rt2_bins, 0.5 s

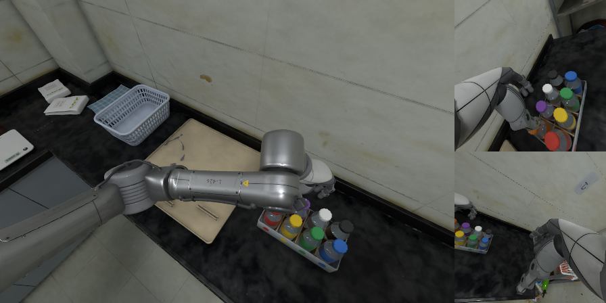R 632 -152 1206, 0 0 -100, 100 0 0, 104, tips 9 -10 133, 25 112 135, 7 113 135, -11 113 131. L 747 145 961, -2 0 -100, -94 34 2, 60, tips 12 -13 134, 26 -90 135, 7 -89 135, -11 -43 71. Base. Camera 451 71 1470, 33 50 -80, 81 -58 -3

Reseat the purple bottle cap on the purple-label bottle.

0 128 128 128 128 128 128 0 128 128 128 128 128 128 128 128 128 128 128 128 140 124 113 129 128 132 114 128 128 128 128 128 128 129 128 128 128 128 128 128 128 128
